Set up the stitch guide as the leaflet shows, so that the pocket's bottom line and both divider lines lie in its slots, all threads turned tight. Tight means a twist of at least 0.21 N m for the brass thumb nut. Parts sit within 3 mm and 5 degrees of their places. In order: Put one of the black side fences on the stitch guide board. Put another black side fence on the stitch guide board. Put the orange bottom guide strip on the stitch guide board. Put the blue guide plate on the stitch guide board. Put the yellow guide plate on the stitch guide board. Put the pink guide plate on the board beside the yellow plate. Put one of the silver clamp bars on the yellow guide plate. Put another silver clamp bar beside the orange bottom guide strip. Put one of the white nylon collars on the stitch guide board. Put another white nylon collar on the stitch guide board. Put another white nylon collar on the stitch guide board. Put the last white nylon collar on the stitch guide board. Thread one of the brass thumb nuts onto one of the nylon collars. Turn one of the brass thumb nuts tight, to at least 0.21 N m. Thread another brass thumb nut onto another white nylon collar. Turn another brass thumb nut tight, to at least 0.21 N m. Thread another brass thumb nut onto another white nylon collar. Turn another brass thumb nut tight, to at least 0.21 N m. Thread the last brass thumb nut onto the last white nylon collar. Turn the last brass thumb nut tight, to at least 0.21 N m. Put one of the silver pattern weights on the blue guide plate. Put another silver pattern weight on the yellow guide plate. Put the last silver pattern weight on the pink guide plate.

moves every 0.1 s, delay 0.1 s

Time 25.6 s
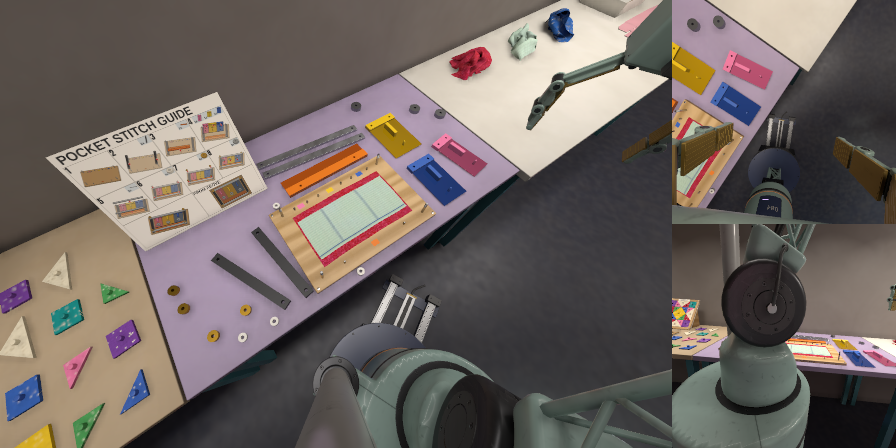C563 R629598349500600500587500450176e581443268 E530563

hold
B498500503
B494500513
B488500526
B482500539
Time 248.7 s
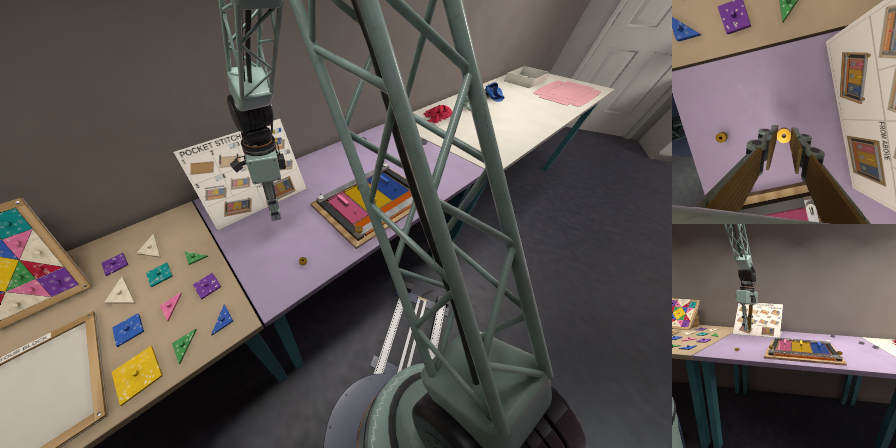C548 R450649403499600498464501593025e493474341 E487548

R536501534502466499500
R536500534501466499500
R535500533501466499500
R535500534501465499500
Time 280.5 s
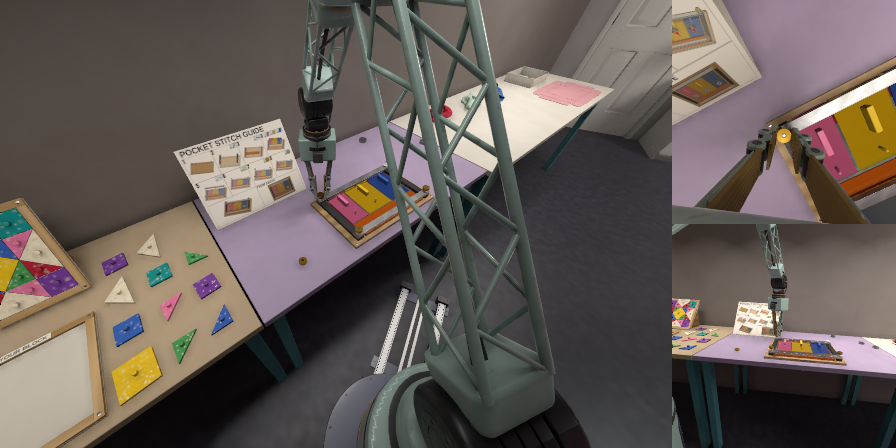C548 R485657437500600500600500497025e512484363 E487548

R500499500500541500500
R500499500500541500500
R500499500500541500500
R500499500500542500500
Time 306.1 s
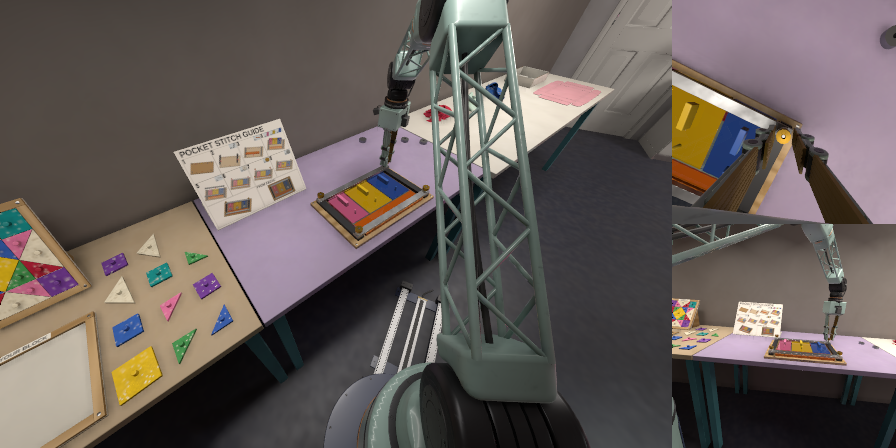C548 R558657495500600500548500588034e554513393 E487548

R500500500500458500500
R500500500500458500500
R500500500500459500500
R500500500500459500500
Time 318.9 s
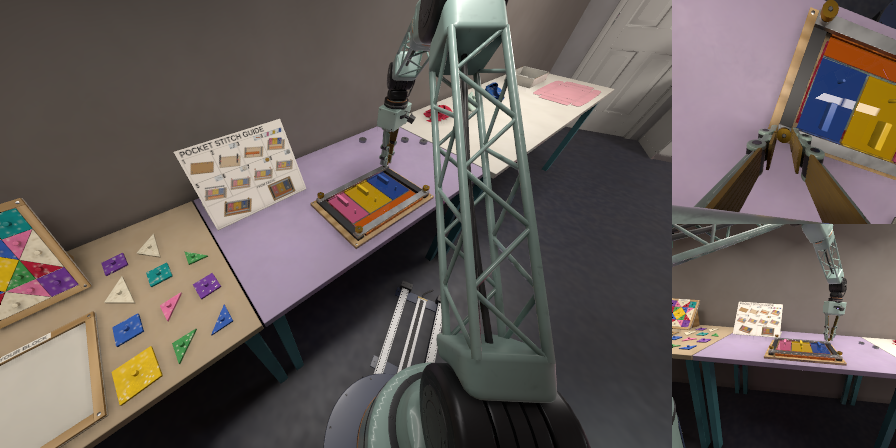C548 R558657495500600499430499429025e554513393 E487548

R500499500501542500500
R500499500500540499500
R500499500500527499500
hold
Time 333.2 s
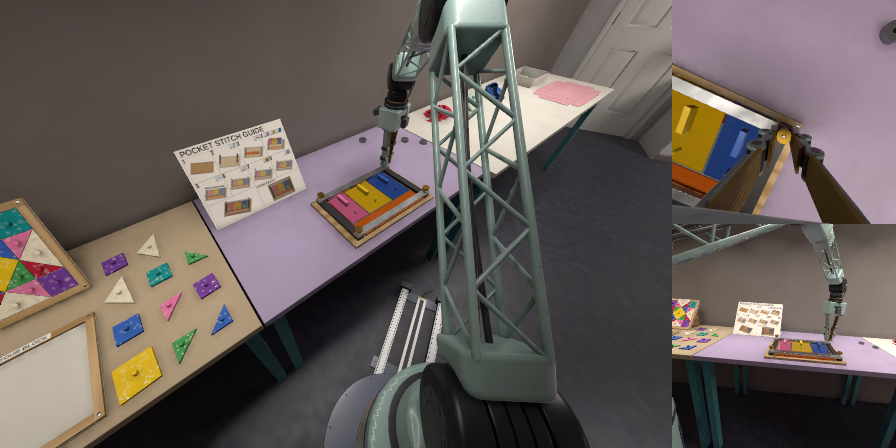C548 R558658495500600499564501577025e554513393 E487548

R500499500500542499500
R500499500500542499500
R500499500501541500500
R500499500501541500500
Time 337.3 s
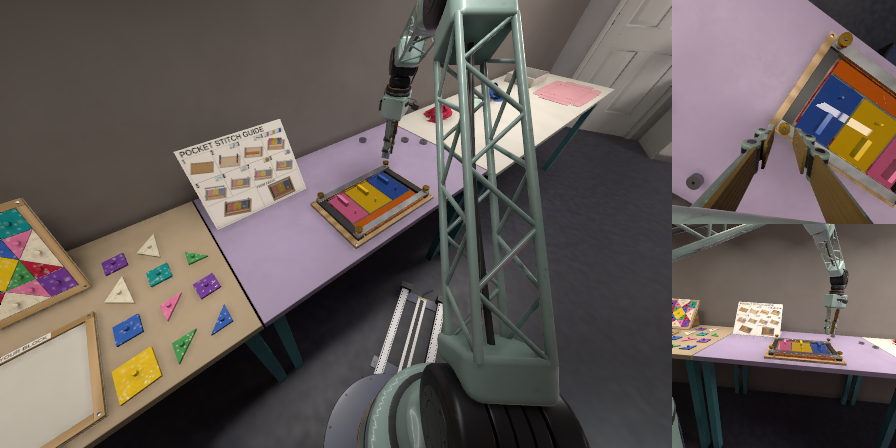C548 R558646495500600500456500410037e554508390 E487548

B527478500
B536470500
B543464500
B548461500
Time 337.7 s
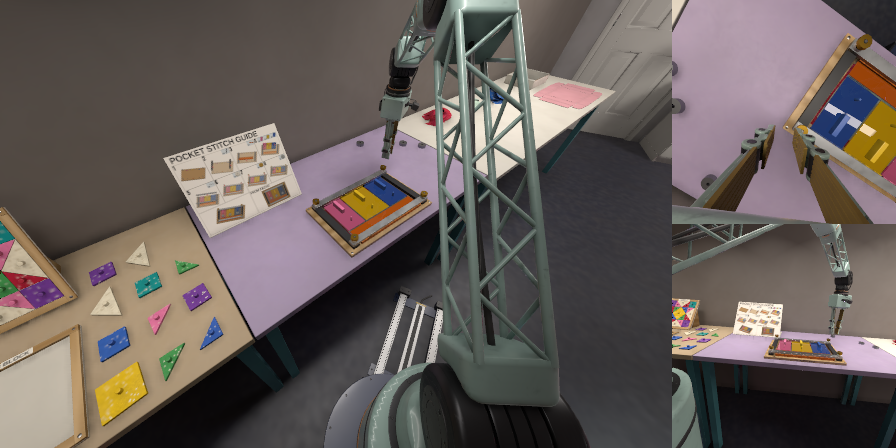C548 R558646495500600500456500410037e554508389 E487548

B551459500
B551458500
B549460500
B545464500
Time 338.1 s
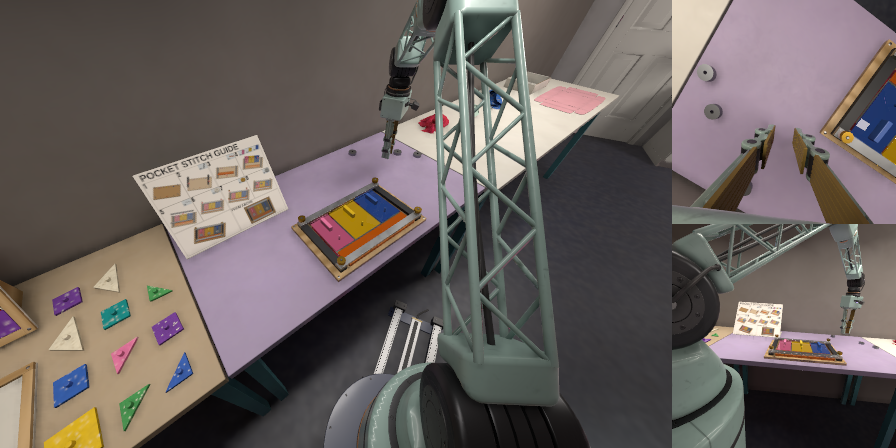C548 R558646495500600500456500410037e554508390 E487548

B539469500
B530475500
B520483500
B510492500
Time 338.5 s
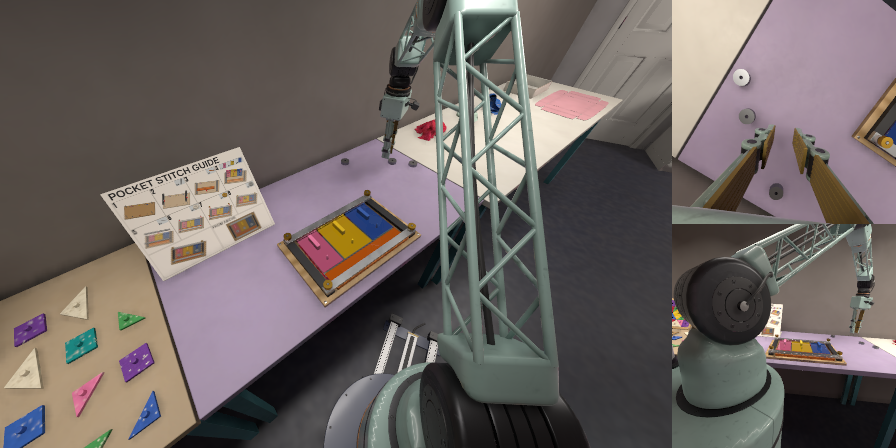C548 R558647495500600499456499410037e554508390 E487548

hold
hold
hold
hold
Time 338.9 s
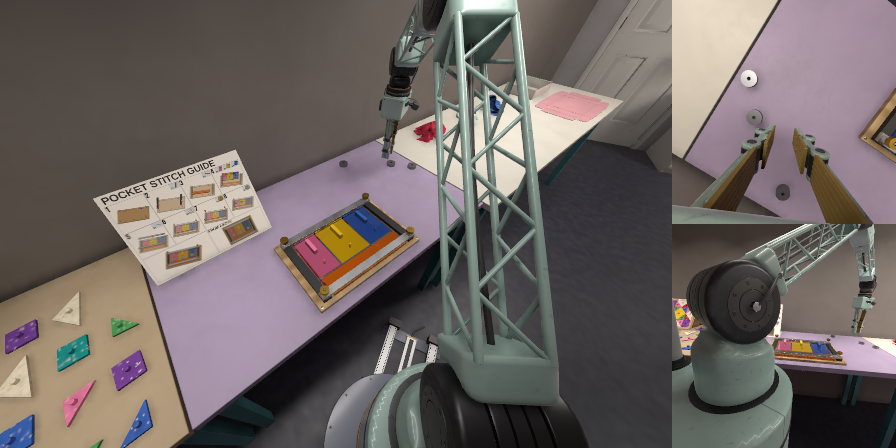C548 R558646495500600499456499410037e554508390 E487548

hold
R505501507
R510503516500500500522
R518507529
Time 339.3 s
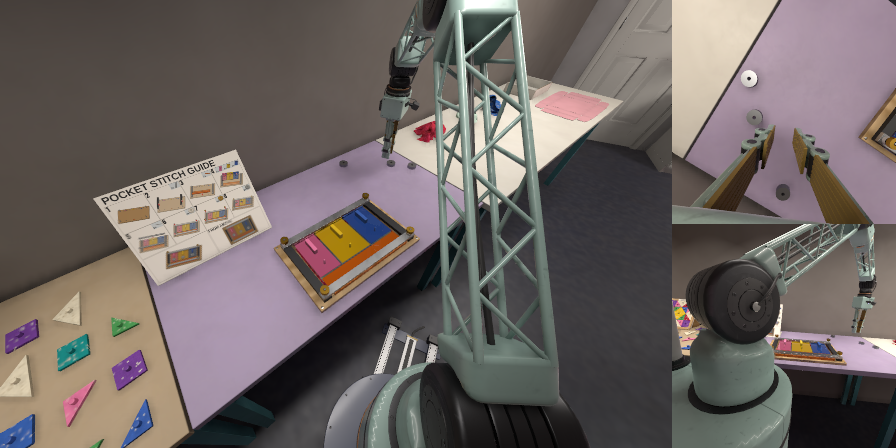C548 R559646496500600500456500410037e555509390 E487548

R522510536
R521517534
R516523526
R509522515
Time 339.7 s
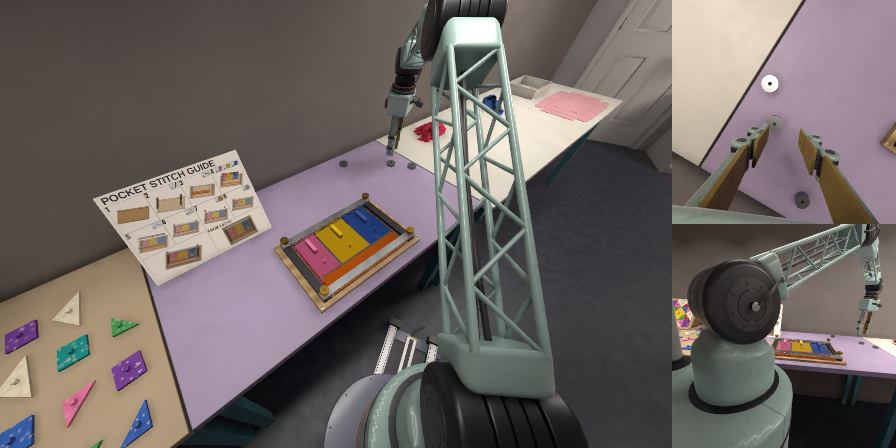C548 R566650508500600498456498410059e559524399 E487548

R504518507
R501509501
hold
hold
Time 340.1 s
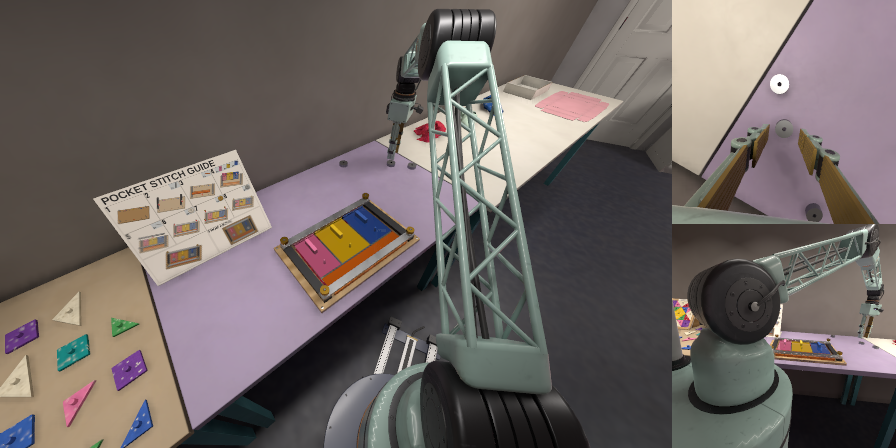C548 R569658512500600499456499410059e561532403 E487548

hold
hold
hold
R499500500
hold
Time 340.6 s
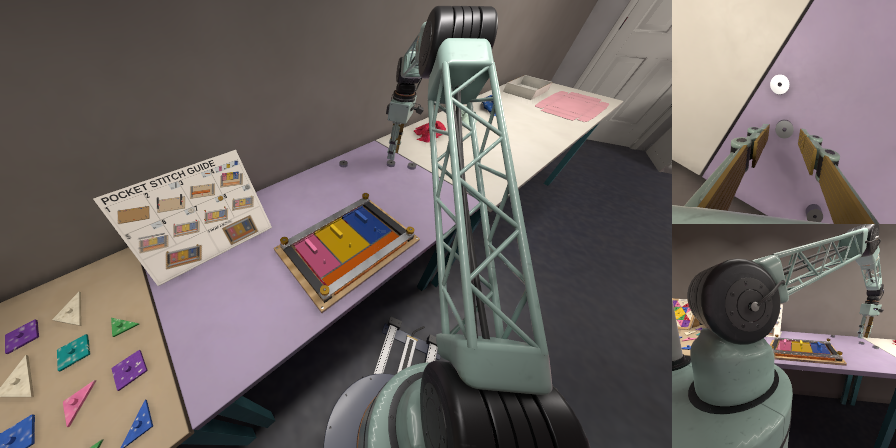C548 R569658512500600500456500410059e561531402 E487548

hold
hold
R500509499
R500518499
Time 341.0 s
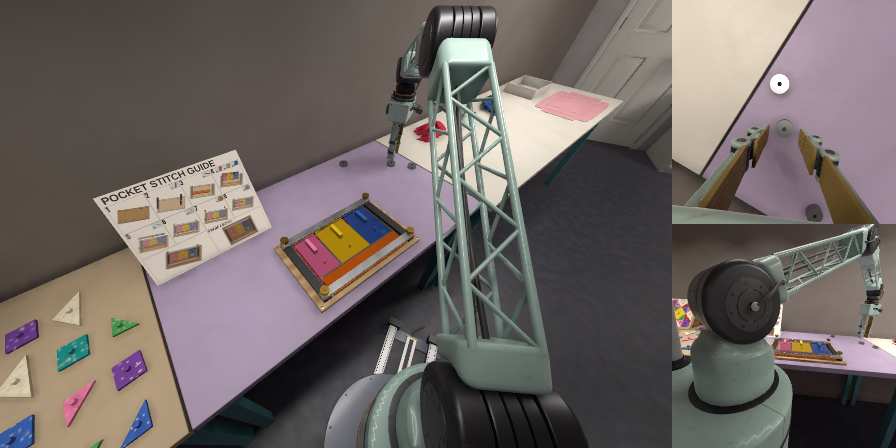C548 R569658512500600500456500410059e561531402 E487548

R500524499
R500522499
R500518500
R500514500
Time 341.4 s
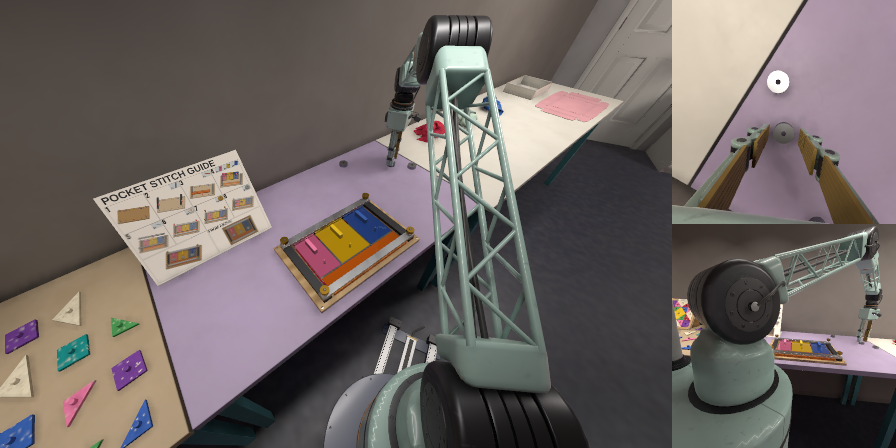C548 R569667512500600499456499410059e561535404 E487548

R500506500
hold
R500500500
R500500500501500500460
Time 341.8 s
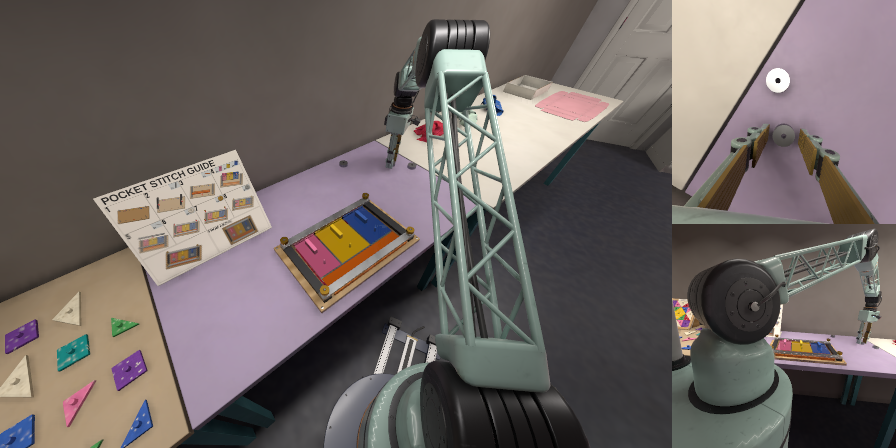C548 R569669512500600500456500410059e561536405 E487548

R500500500501500500460
R500499500500500500460
R500500500500500500460
R500501500500500500460
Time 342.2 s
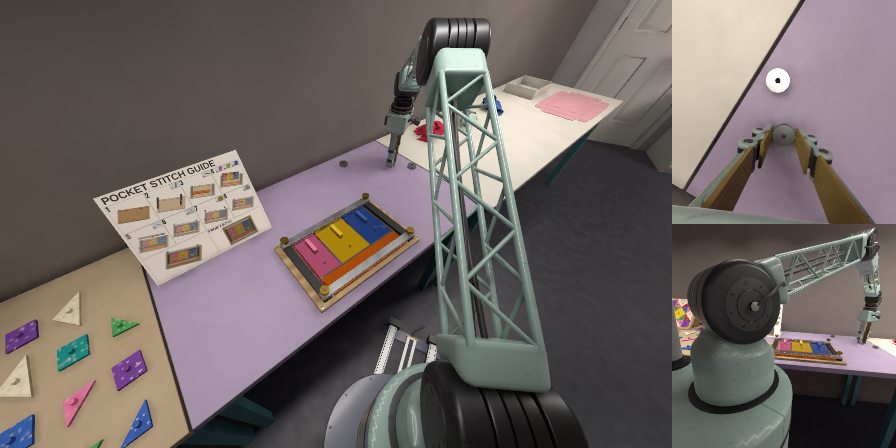C548 R569669512500600500456500410041e561536405 E487548

R500501500500500500490
R500501500499500500490
R500501500500500500490
hold
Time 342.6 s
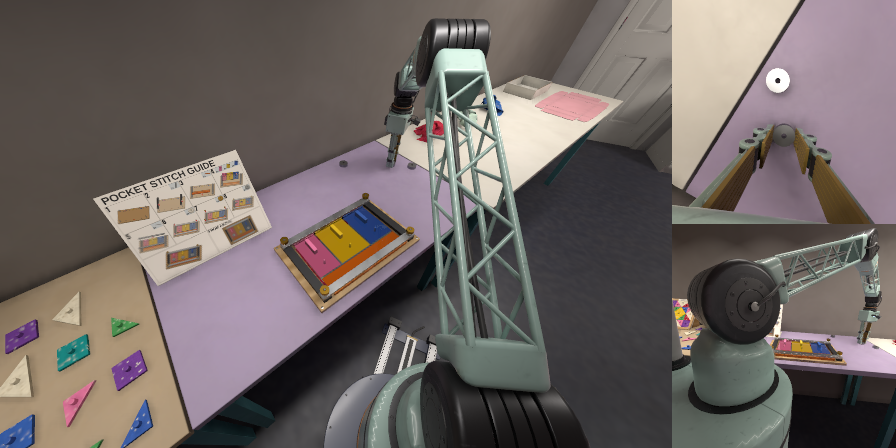C548 R569669512500600500456500410041e561536405 E487548

hold
hold
hold
R500491500
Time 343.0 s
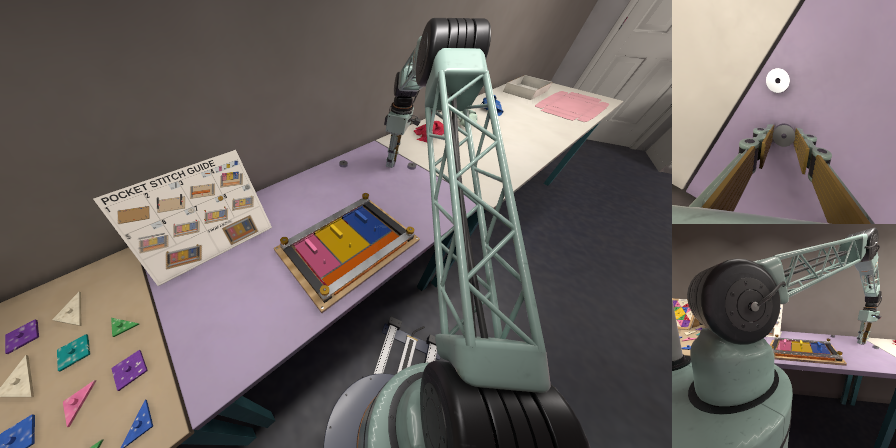C548 R569669512500600500456500410041e561536405 E487548

R499481498
R496467487
R493463475
R489466463
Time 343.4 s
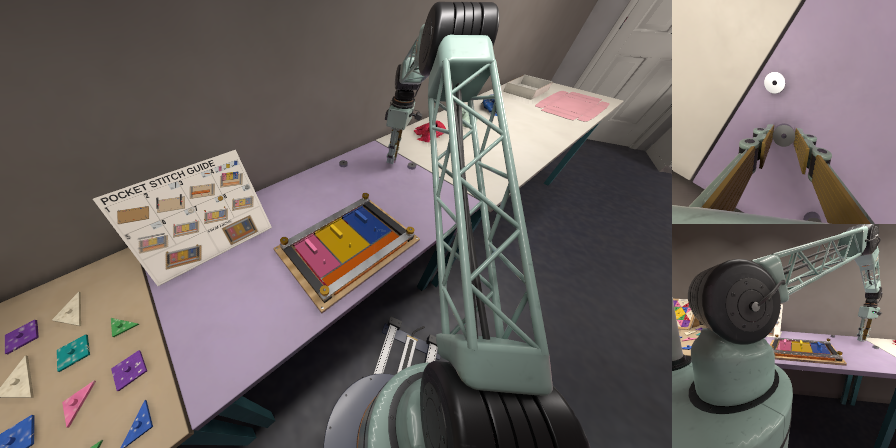C548 R568661508500600501456501410041e560529401 E487548

R487474455
R486484449
R485487448
R484492448
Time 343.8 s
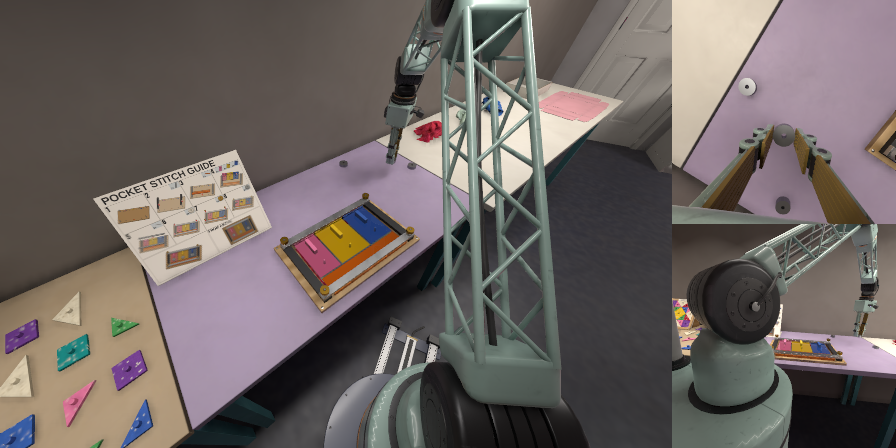C548 R563651490500600503456503410041e557507389 E487548

R484494447
R485496447
R485497447
R485498447
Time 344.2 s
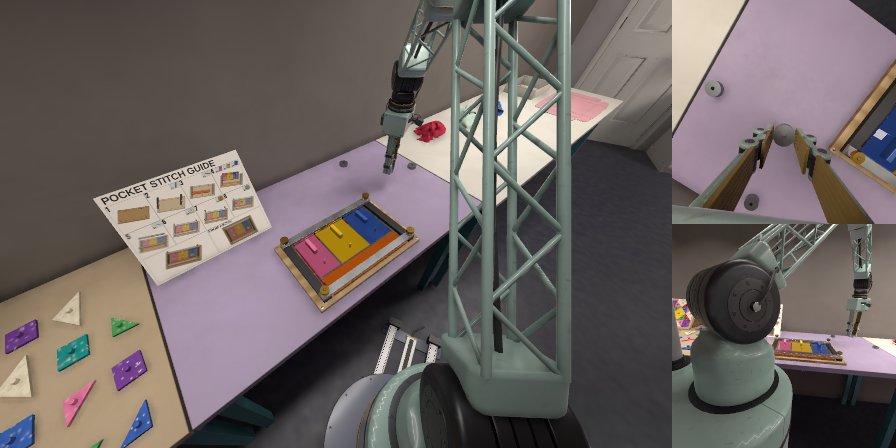C548 R556649467500600503456503410041e553491376 E487548

R485499447
R484500447497500500500
R484500447
R485500448
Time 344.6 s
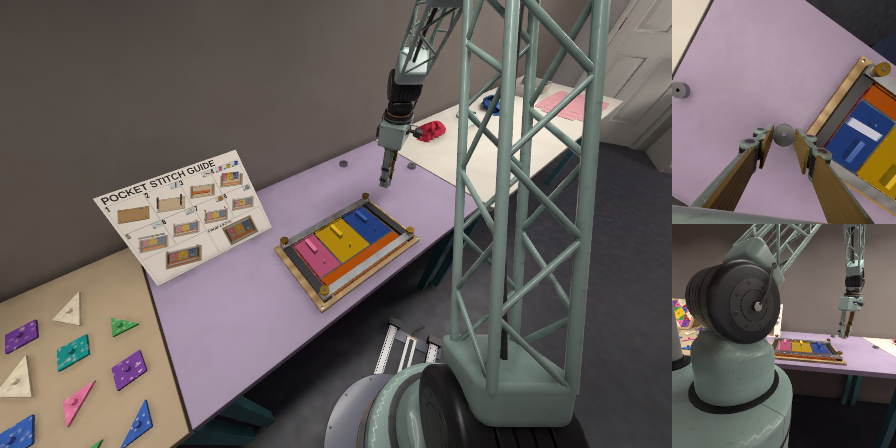C548 R550649445501600502456502410041e550479364 E487548

R485500447
R485500447
R485500447
R485502448
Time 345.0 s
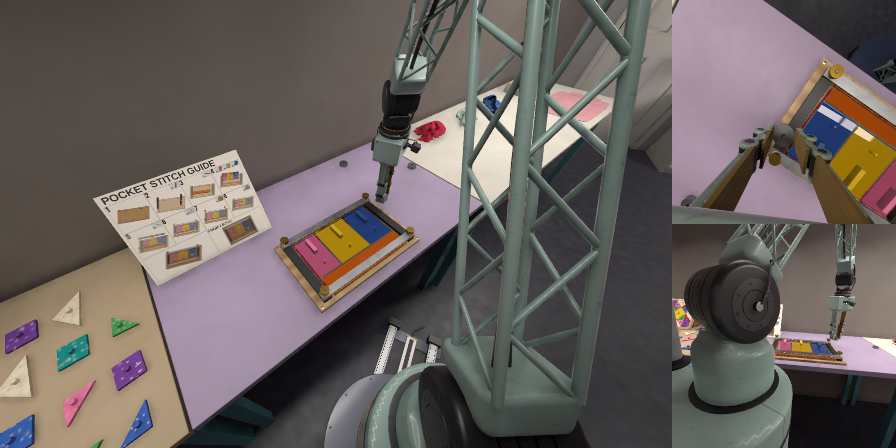C548 R544649423501600502456502410041e546470353 E487548

R485505449
R487510454
R489513462
R492515476
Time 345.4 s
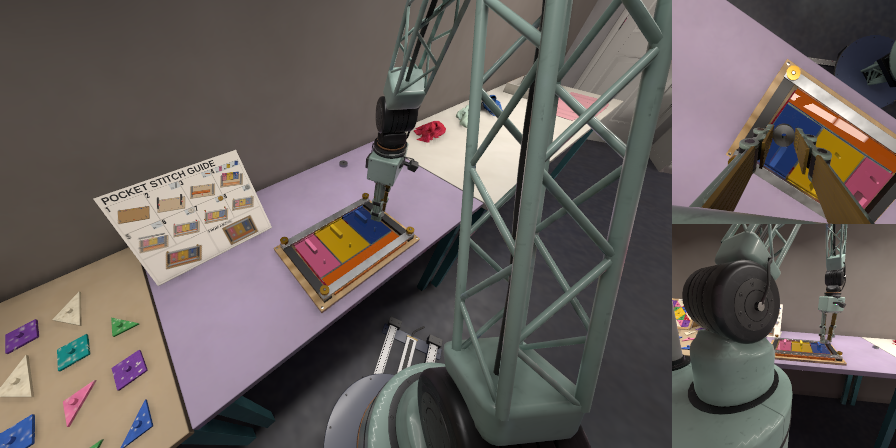C548 R538652403501600502456502410041e542464345 E487548

R496514487
R499509496
hold
hold
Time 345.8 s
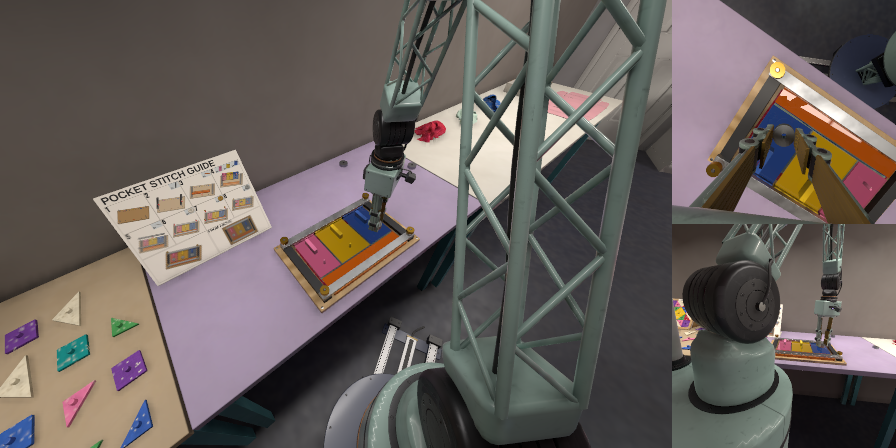C548 R536656398500600500456500410041e541465346 E487548

hold
R500501500
R500502500
R500503500
R500504500
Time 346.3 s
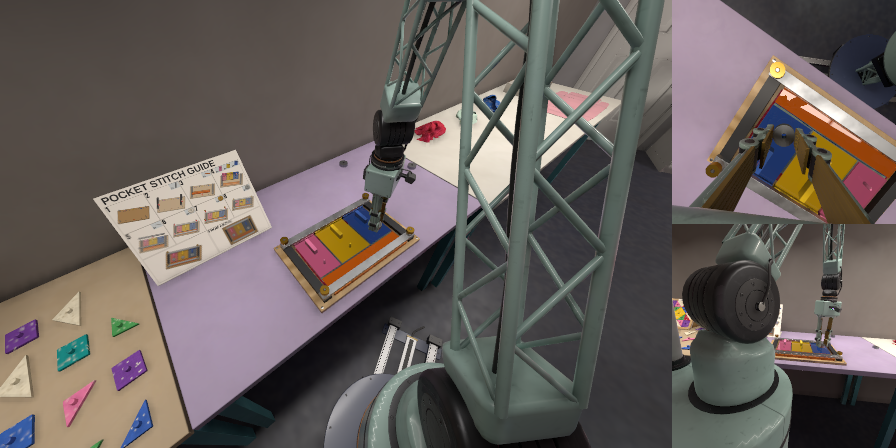C548 R536657398500600500456500410041e541466347 E487548

R500506500
R500507500
R500509500
R500511500
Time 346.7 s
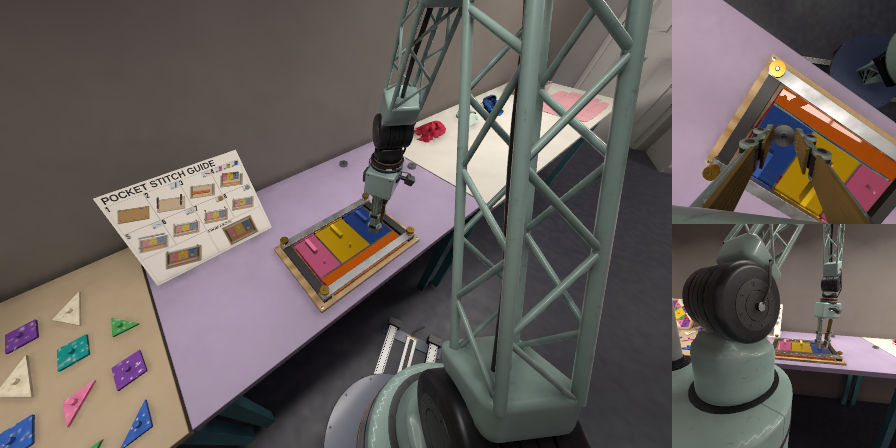C548 R536659398500600500456500410041e541467349 E487548

R500510500
R500506499
R500502499
R500501500
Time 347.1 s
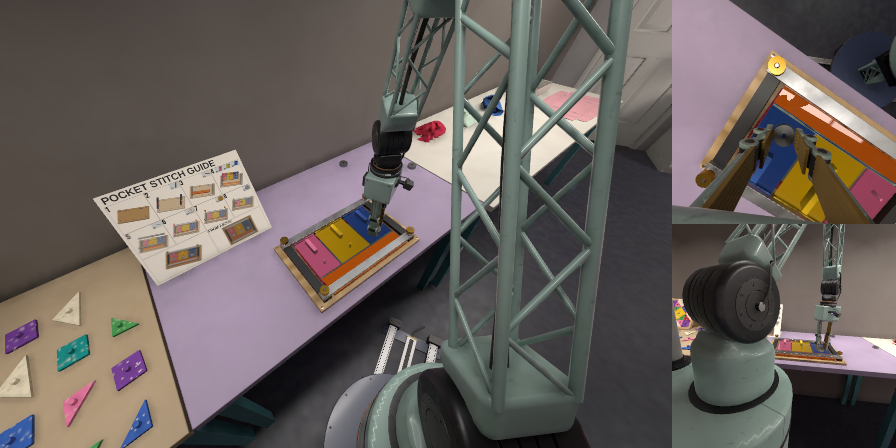C548 R536663398500600500456500410041e540470352 E487548

hold
hold
R500500500500500500513
hold
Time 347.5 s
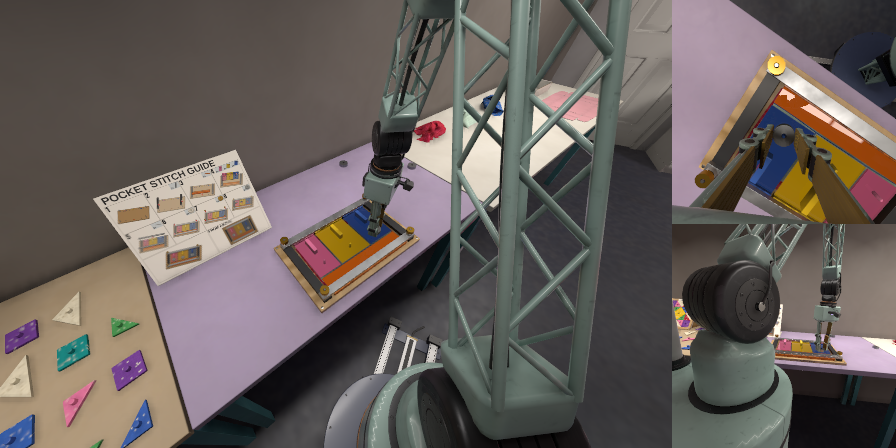C548 R536663398500600500456500410041e540470353 E487548

hold
hold
hold
hold
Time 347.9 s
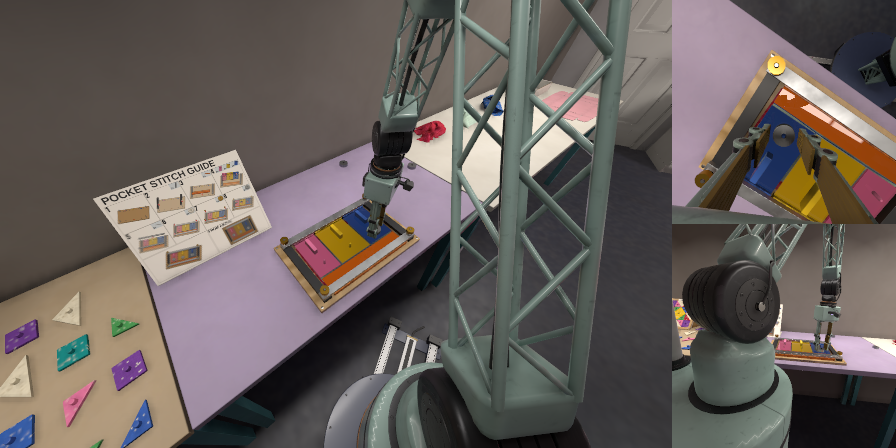C548 R536663398500600500456500410054e540470353 E487548

R500495500
R500486501
R505477509
R512473523
R520476537499500500504
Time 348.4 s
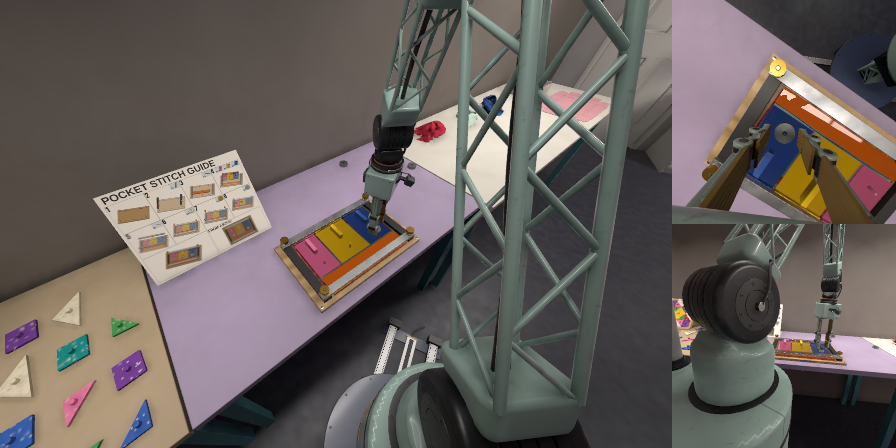C548 R537658399500600501456501410054e541467349 E487548

R524483544
R525491548
R526495549
R526498550
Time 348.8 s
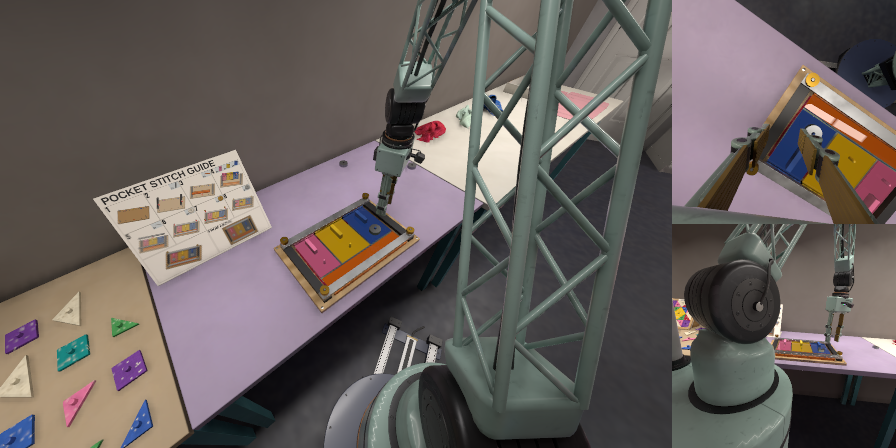C548 R546650416500600499456499410058e547468351 E487548

R527499550
R526501550
R526501550
R526501551
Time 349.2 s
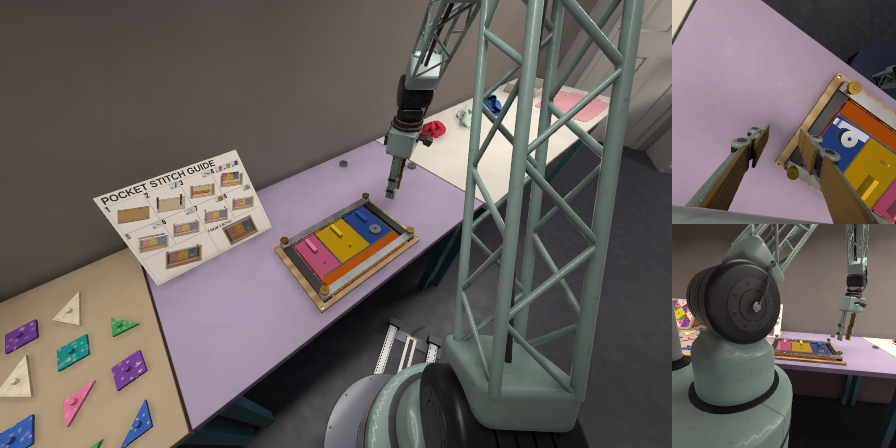C548 R557649436499600498456498410058e554476361 E487548

R527501550
R527501549
R526502550
R525501550
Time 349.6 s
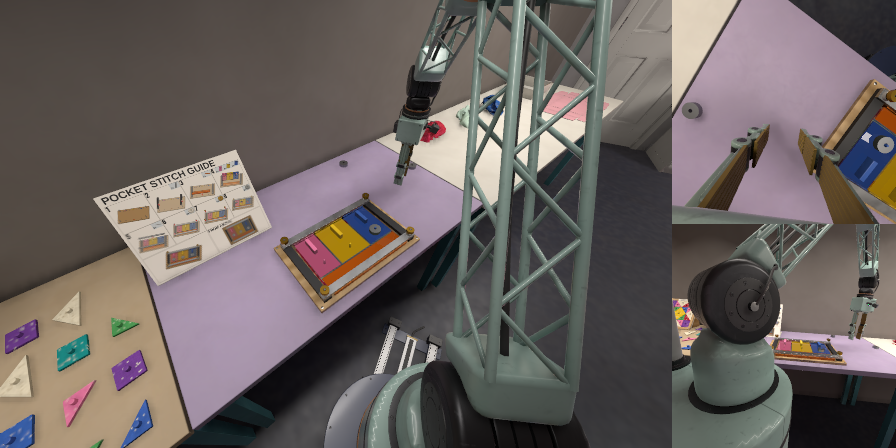C548 R568649457500600498456498410058e560486371 E487548

R526501550
R527502550
R526503550
R526504550
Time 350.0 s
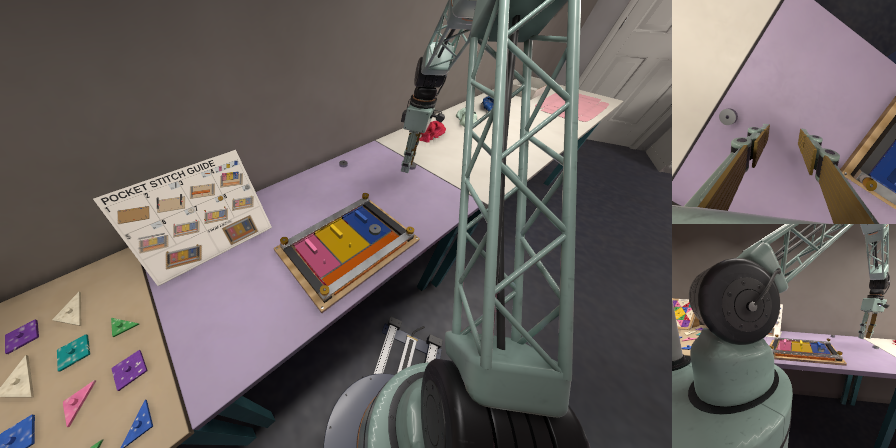C548 R578649478500600498456498410058e566499382 E487548

R526505549
R524509546
R521514541
R516517531503500499500
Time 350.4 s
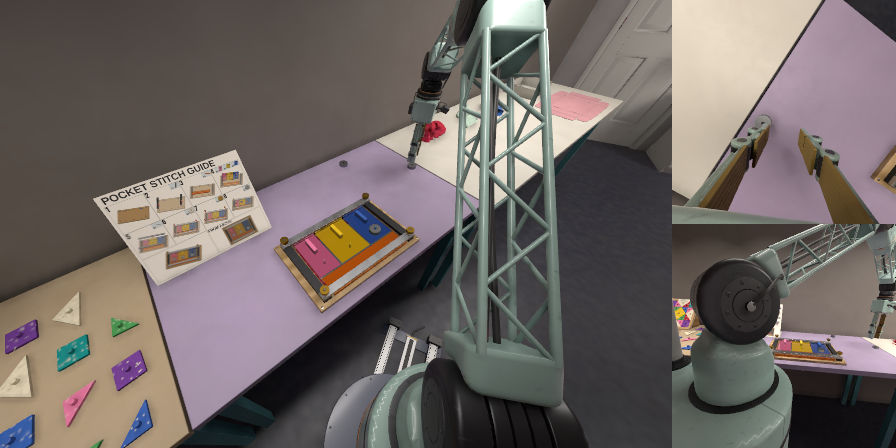C548 R589651497500600497456497410058e572517394 E487548

R509518519
R504513508
R501507503
hold
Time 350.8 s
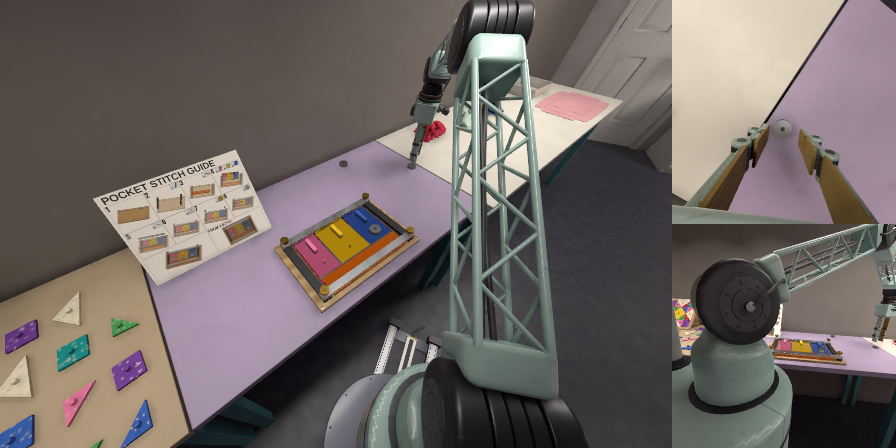C548 R594657506500600498456498410058e575529399 E487548

hold
hold
R499509500
R499518501
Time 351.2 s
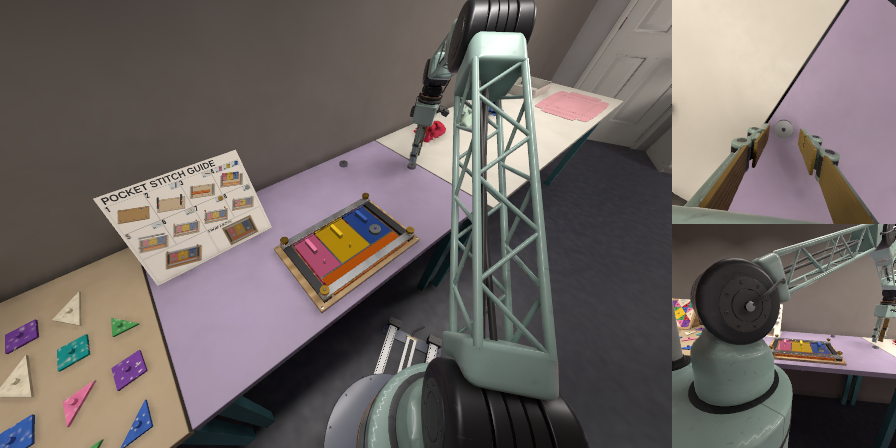C548 R594658506500600500456500410058e575528399 E487548

R500525501
R500523500
R500518500
R500512500
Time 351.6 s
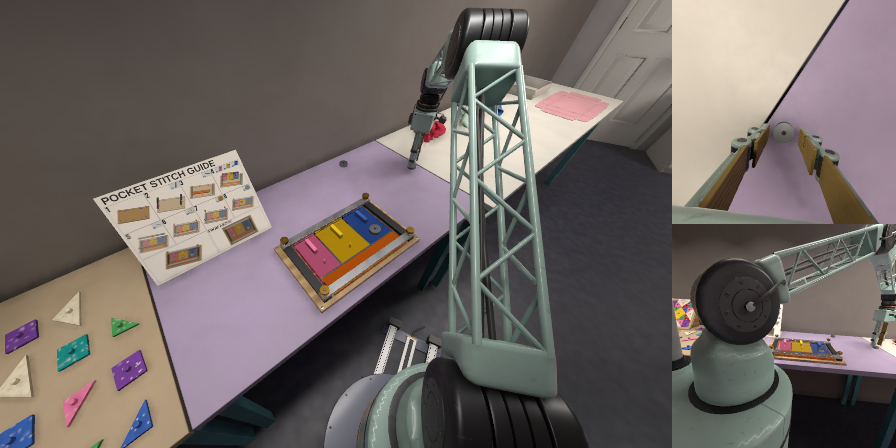C548 R594666507500600500456500410058e575532401 E487548

R500506500
hold
hold
R500500500500500500460
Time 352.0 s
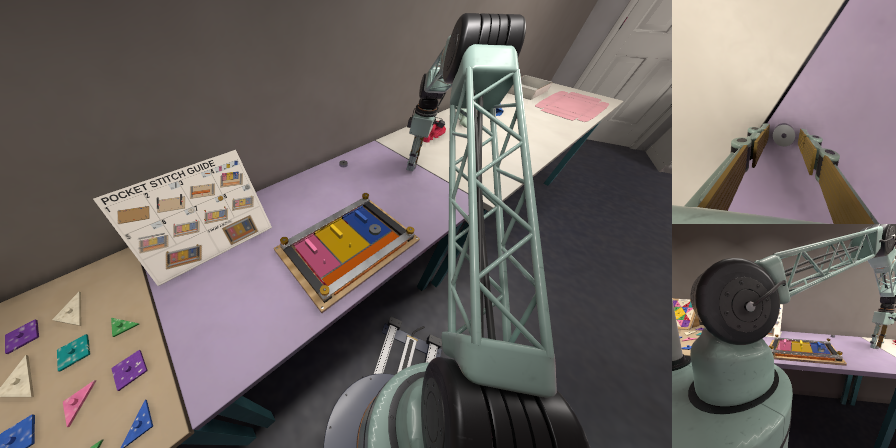C548 R594669507500600500456500410058e575534402 E487548

R500500500500500500460
R500500500500500500460
R500500500500500500460
R500500500500500500461
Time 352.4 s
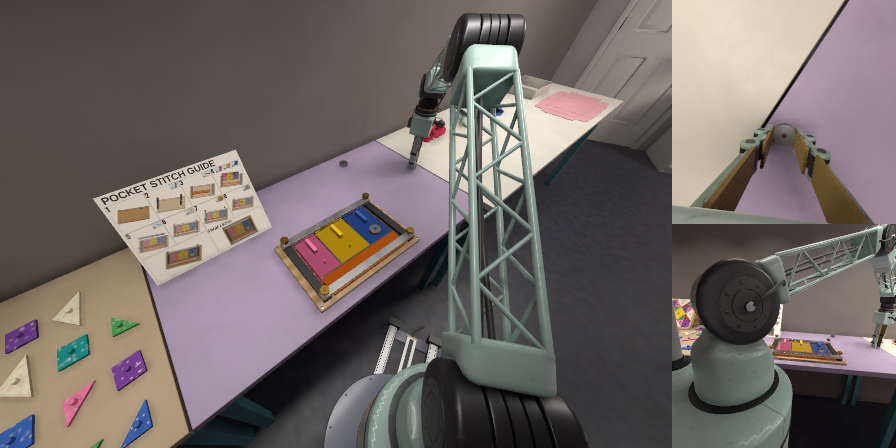C548 R594669507500600500456500410038e575534402 E487548

hold
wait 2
R500490499
R498479497
R492466487
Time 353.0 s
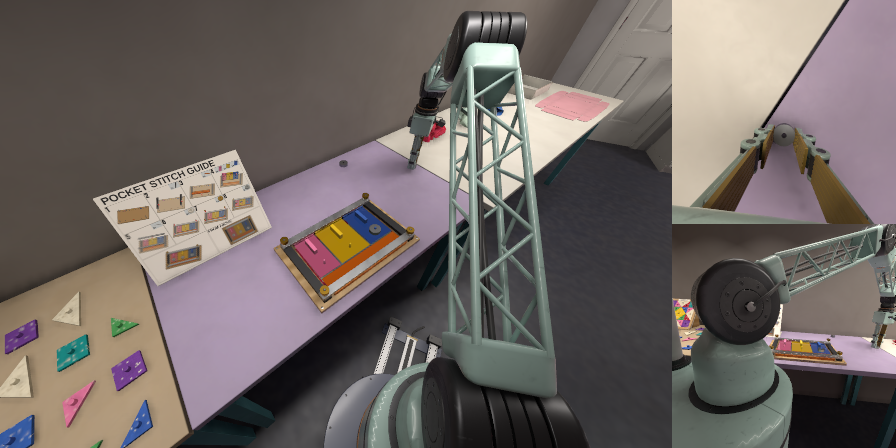C548 R593667506500600500456500410038e575533401 E487548

R484462475
R477466464
R473474457
R470484453
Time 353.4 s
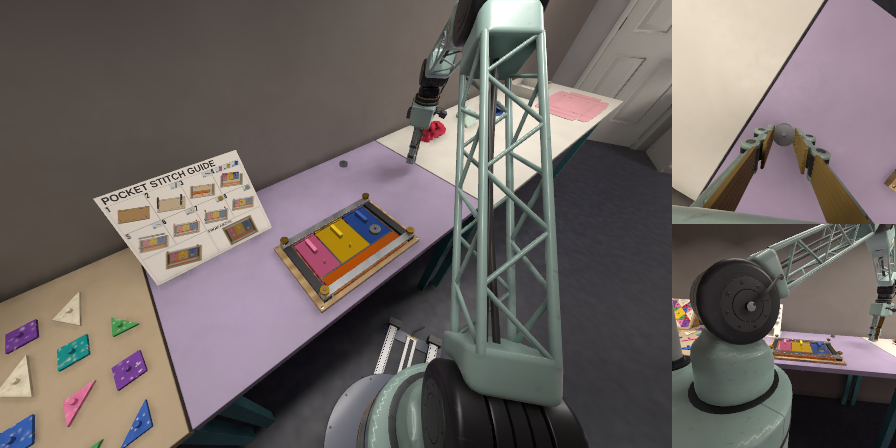C548 R586654495501600502456502410038e571515393 E487548

R469488452
R469493452
R469495451
R468497451
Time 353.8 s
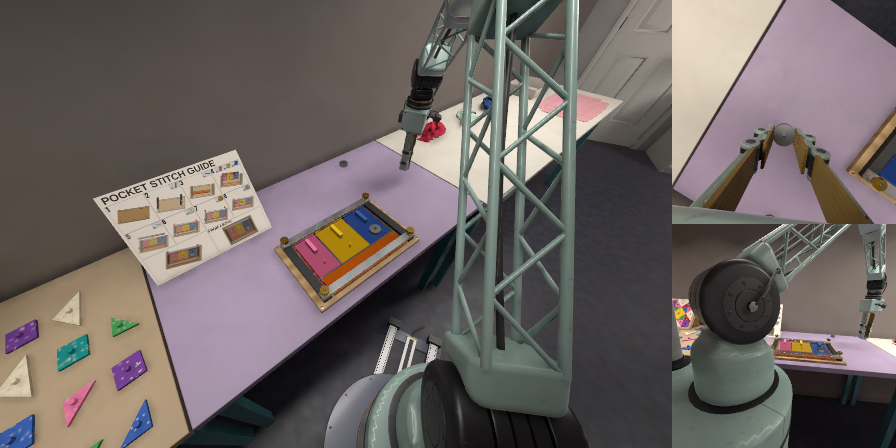C548 R574649475501600502456503410038e563496380 E487548

R469498451
R469499452
R469499452
R468500451
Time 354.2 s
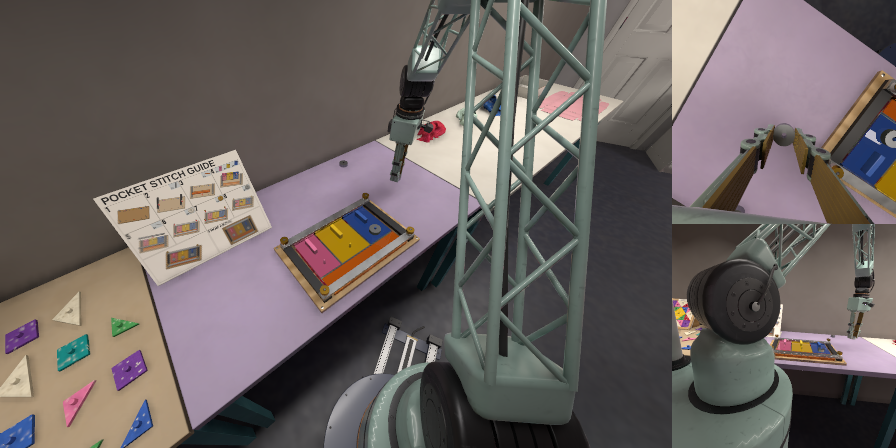C548 R561649455501600502456503410038e556484369 E487548

R468500451
R469500452
R469500452
R469500452
